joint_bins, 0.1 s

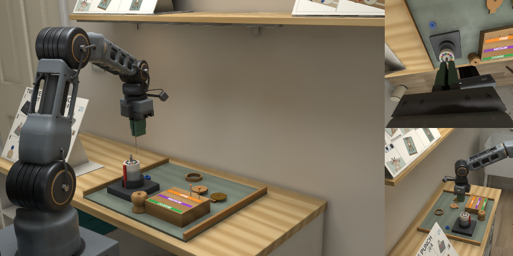R joints -15 18 96 -1 65 20, 499 116 1056, 1 -1 -100, -9 -100 1, 4. Torso joints 499. Camera -500 -845 1464, 77 58 -28, 59 -80 -3

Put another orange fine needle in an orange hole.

128 128 128 128 128 128 0 128
